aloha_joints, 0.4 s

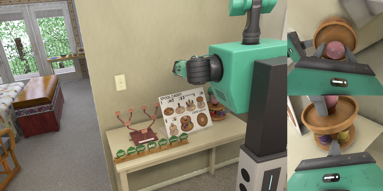R joints 11 47 -44 92 -78 28 -72, 527 -214 40, 42 73 -54, 87 -49 2, 0. L joints 78 -7 -111 65 -93 67 -149, 563 -144 124, 0 -1 -100, 69 72 0, 66. Torso joints 787. Base. Camera -795 675 849, 91 -17 -38, -21 -97 -9
[1.362, -0.122, -1.942, 1.142, -1.626, 1.166, -2.593, 0.60, 0.193, 0.821, -0.766, 1.600, -1.368, 0.491, -1.259, 0.00, 0.787, 0.000, 0.000, 0.000]

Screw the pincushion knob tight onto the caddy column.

[1.366, -0.122, -1.947, 1.146, -1.625, 1.159, -1.698, 0.60, 0.202, 0.818, -0.789, 1.584, -1.396, 0.492, -1.234, 0.00, 0.785, 0.000, 0.000, 0.000]
